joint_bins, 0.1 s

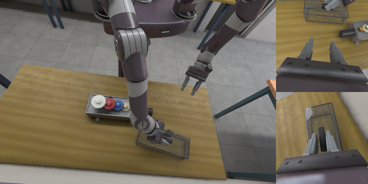R joints -8 79 19 52 92 35 43, 601 20 86, 33 63 -70, 89 -46 0, 26. L joints 21 24 66 99 129 50 -8, 399 177 174, 59 -41 -70, -57 -82 0, 47. Torso joints 907. Base. Camera 674 -219 737, -46 20 -86, 19 97 12

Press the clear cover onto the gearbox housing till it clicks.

128 128 128 128 127 128 128 0 128 128 128 128 128 128 128 128 128 128 128 128
